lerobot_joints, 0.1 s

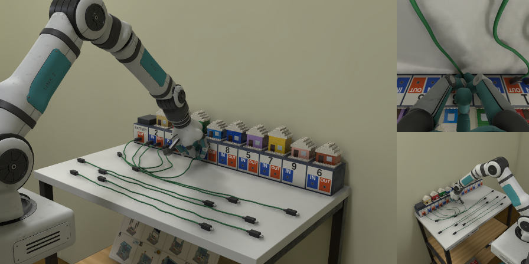R joints -5 35 94 -9 19 -23, 762 55 29, 52 0 -85, 69 59 42, 16, tips 0 14 126, -13 9 108, 9 2 146, 15 -19 82, -5 -5 145. Torso joints 541. Base. Camera -357 -831 504, 76 60 -27, 62 -78 2
{"j1.pos": -5.5, "j2.pos": 35.4, "j3.pos": 94.4, "j4.pos": -9.1, "j5.pos": 18.8, "j6.pos": -22.8, "grip.pos": 10, "thumb_x.pos": 0.0, "thumb_y.pos": 13.6, "thumb_z.pos": 125.8, "index_x.pos": -13.4, "index_y.pos": 9.0, "index_z.pos": 108.4, "middle_x.pos": 9.4, "middle_y.pos": 2.3, "middle_z.pos": 146.3, "ring_x.pos": 15.2, "ring_y.pos": -19.2, "ring_z.pos": 81.9, "little_x.pos": -4.6, "little_y.pos": -5.1, "little_z.pos": 144.7, "t1.pos": 540.8, "forward.pos": 0.0, "left.pos": 0.0, "turn_left.pos": 0.0}

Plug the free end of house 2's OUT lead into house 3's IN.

{"j1.pos": -5.5, "j2.pos": 35.2, "j3.pos": 94.8, "j4.pos": -9.2, "j5.pos": 18.3, "j6.pos": -22.6, "grip.pos": 14, "thumb_x.pos": 0.0, "thumb_y.pos": 27.7, "thumb_z.pos": 100.0, "index_x.pos": -20.1, "index_y.pos": 6.6, "index_z.pos": 93.7, "middle_x.pos": -4.2, "middle_y.pos": -5.1, "middle_z.pos": 137.1, "ring_x.pos": 12.7, "ring_y.pos": -17.1, "ring_z.pos": 92.6, "little_x.pos": 6.5, "little_y.pos": 9.7, "little_z.pos": 134.6, "t1.pos": 540.8, "forward.pos": -0.1, "left.pos": 0.0, "turn_left.pos": 0.0}
